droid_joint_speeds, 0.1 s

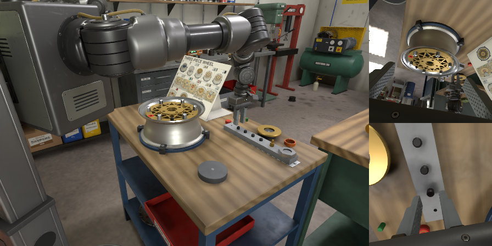R joints 96 38 -124 68 -63 15 62, 602 -427 63, 0 0 -100, -87 49 0, 28. L joints 104 32 -92 89 -66 41 51, 535 110 306, -21 -60 -77, 94 -33 0, 110. Torso joints 796. Base. Camera -295 -621 477, 80 42 -43, 46 -89 -1

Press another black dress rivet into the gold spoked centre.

[-0.11, -0.03, 0.00, -0.08, 0.08, -0.02, -0.02, 0.74, 0.00, 0.00, 0.00, -0.01, 0.00, 0.00, 0.00, 0.00, 0.001, 0.000, 0.000, 0.00]
